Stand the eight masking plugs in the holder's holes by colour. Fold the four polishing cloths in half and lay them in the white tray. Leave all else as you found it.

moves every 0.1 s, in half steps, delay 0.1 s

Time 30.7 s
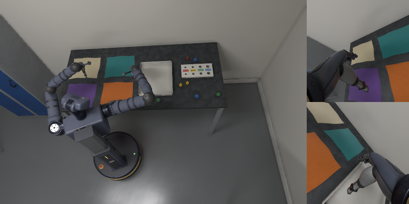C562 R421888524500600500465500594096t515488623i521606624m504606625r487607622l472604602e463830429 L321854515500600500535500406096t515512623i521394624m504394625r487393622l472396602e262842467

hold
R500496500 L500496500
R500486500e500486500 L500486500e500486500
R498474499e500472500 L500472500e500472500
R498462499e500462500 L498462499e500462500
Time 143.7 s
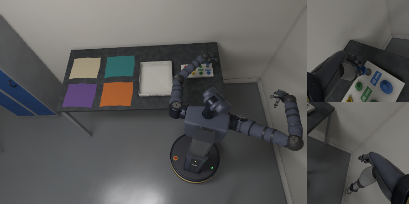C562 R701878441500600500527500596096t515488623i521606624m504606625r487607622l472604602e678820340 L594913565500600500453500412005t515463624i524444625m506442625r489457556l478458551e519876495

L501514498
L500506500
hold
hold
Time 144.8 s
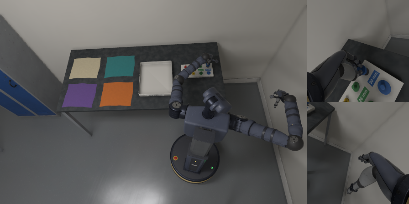C562 R701878441500600500527500596096t515488623i521606624m504606625r487607622l472604602e678820340 L594915565500600500452500412005t515463624i524444625m506443625r490457556l478458551e519878495

L500504497503500500500
L500506497506500499500
L500510497507500498500
L500510497507500498500
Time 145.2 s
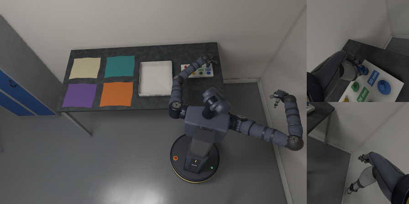C562 R701878441500600500527500596096t515488623i521606624m504606625r487607622l472604602e678820340 L594916565501600504452504412005t515463624i524444625m506443625r490457556l478458551e517879495

L500512497
L500510497
L500510500
L500510500
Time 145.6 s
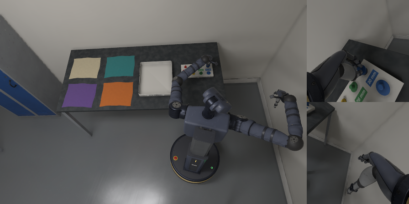C562 R701878441500600500527500596096t515488623i521606624m504606625r487607622l472604602e678820340 L594918564501600505452505413005t515463624i524444625m506443625r490457556l478458551e516881494

L500512500
L498512499
L498514499
L500512500
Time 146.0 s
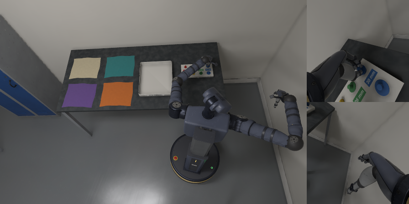C562 R701878441500600500527500596096t515488623i521606624m504606625r487607622l472604602e678820340 L594921564501600505452505413005t515463624i524444625m506443625r490457556l478458551e516882494

L500508500
L500504500
hold
hold
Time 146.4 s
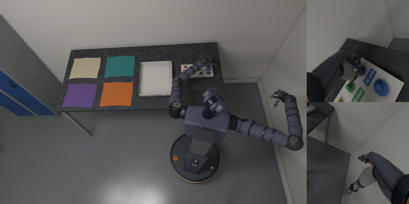C562 R701878441500600500527500596096t515488623i521606624m504606625r487607622l472604602e678820340 L594922564501600505452505413005t515463624i524444625m506443625r490457556l478458551e516883493

Lt501489497i498506498m500506498
Lt500496499i499502499m500502499
Lt500501500i500499500m500499500
Lt500502500i500498500m500498500
Lt500503500i500497500m500497500
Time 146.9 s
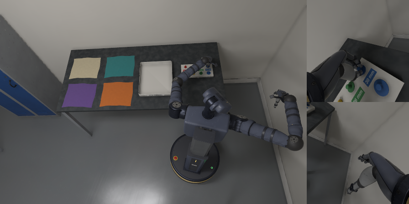C562 R701878441500600500527500596096t515488623i521606624m504606625r487607622l472604602e678820340 L594922564501600505452505413007t514464625i524443625m506441625r490457556l478458551e516883493

Lt500504500i500496500m500496500
Lt500511500i500488500m500488500r500500503l500500502
Lt501514500i500485500m500487500r500502506l500501503
Lr500501504l501502506
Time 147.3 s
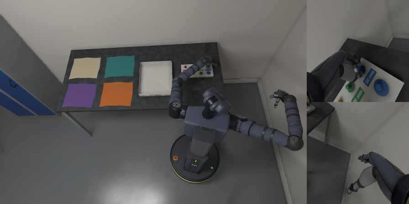C562 R701878441500600500527500596096t515488623i521606624m504606625r487607622l472604602e678820340 L594922564501600505452505413029t514474625i524431625m506430625r490458559l478459553e516883493

Lr500502505l501501504
Lr500501504l500500503
Lr500502503l500500502
Lr500500502
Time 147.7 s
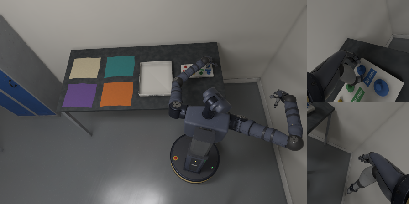C562 R701878441500600500527500596096t515488623i521606624m504606625r487607622l472604602e678820340 L594922564501600505452505413040t515481625i524425625m506426625r490460564l478460558e516883493

Lr500500502
Ll501500501
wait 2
L500492500l500501501
L500482500
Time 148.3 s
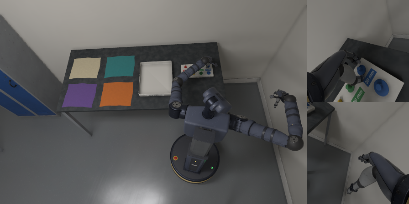C562 R701878441500600500527500596096t515488623i521606624m504606625r487607622l472604602e678820340 L594922564501600505452505413040t515481625i524425625m506426625r490460566l479460559e516883494

L500470500
L498462499
L496456492
L494452485
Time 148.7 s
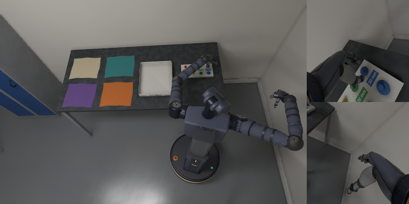C562 R701878441500600500527500596096t515488623i521606624m504606625r487607622l472604602e678820340 L594914564501600505452505413040t515481625i524425625m506426625r490460566l478461560e516880495

L493458484
L494472485
L496486492
hold
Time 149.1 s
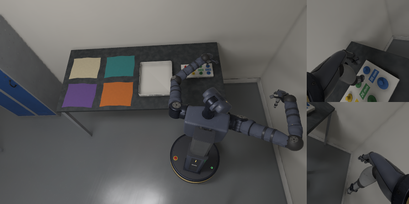C562 R701878441500600500527500596096t515488623i521606624m504606625r487607622l472604602e678820340 L593907561501600505452505413040t515481625i524425625m506426625r490460566l478461560e513878495

hold
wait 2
Rr500499500
Ri501500500m501500500r500480501l501492504
Ri502500500m502500500r501448487l503463506
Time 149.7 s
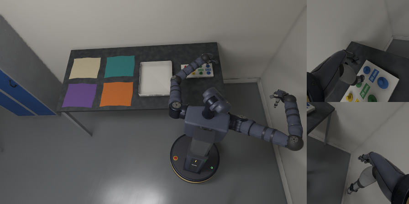C562 R701878441500600500527500596096t515488623i521606624m504606625r487602622l472603603e678820340 L593907561501600505452505413040t515481625i524425625m506426625r490460566l478461560e513878495

Ri502500500r502437457l507439486
Rr502458447l506446460
Rr502486461l505473456
Rr501499487l501496474
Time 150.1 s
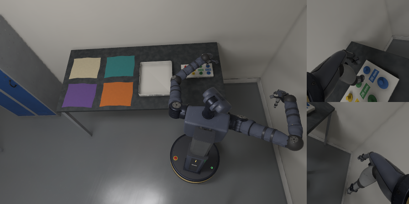C562 R701878441500600500527500596096t515488623i523606624m506606625r490540571l479538572e678820340 L593907561501600505452505413040t515481625i524425625m506426625r490460566l478461560e513878495

Rr500500498l500500491
Rr500500498
Rr500500498l500500498e509522495 L498500499
Rr500500498l501500498e518546491
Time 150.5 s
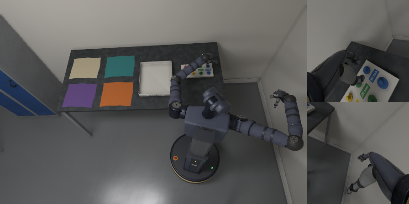C562 R701878441500600500527500596096t515488623i523606624m506606625r490540568l479538563e679822340 L592907561501600505452505413040t515481625i524425625m506426625r490460566l478461560e513878495

Rr500500498e520558491
Rl500500498e519556495
R500500500e517550498
Re516550500 L500500500
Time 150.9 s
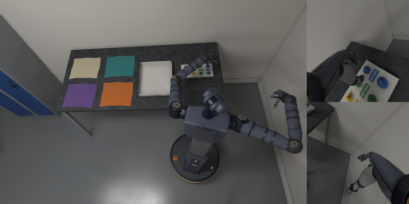C562 R701878441500600500527500596096t515488623i523606624m506606625r490540566l479538560e683834338 L592907561501600505452505413040t515481625i524425625m506426625r490460566l478461560e513878495

Rl500501499e514548501
Re513544503
Re512542505
Re511540506
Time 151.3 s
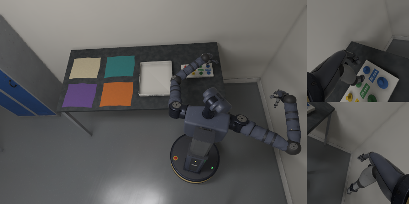C562 R701878441500600500527500596096t515488623i523606624m506606625r490540566l479539559e686844339 L593907561501600505452505413040t515481625i524425625m506426625r490460566l478461560e513878495

Re511540509
Re509538508
Re510536510
Re508532509
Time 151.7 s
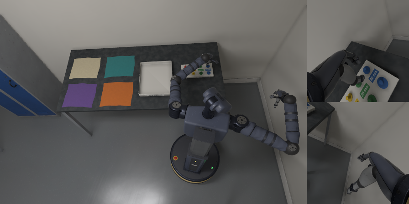C562 R701878441500600500527500596096t515488623i523606624m506606625r490540566l479539559e688852341 L592907561501600505452505413040t515481625i524425625m506426625r490460566l478461560e513878495

Re507530511 Le494494501
Re505532509
R491500508t500508501i500489501m500492500 L495494496t500508500i499492500m500492500
R481502520t500512501i500485501m500488500 L488490490500496500500t500513500i499487500m500487500
